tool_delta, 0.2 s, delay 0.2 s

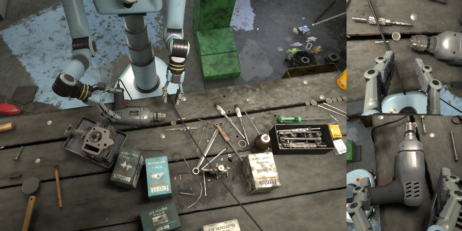R -241 916 504, 72 70 2, 0 2 -100, 104. L -26 940 539, -15 84 -52, -98 -19 -2, 36. Camera 1019, -2 90 45, 100 2 0

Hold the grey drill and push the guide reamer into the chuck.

R494508530502494501500 L469496496505483464500
